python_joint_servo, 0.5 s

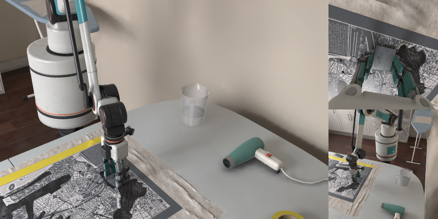R joints 60 61 157 0 90 -108, 336 -532 22, 0 0 -100, 74 -68 0, 54. Torso joints 178. Camera 548 -1480 917, -5 84 -54, 100 8 3
arm.servo_j([1.051, 1.058, 2.745, 0.003, 1.569, -1.880])
arm.gripper.move(0.054)
torso.move(0.178)

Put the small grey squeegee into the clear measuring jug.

arm.servo_j([1.042, 0.985, 2.711, 0.002, 1.568, -1.871])
arm.gripper.move(0.046)
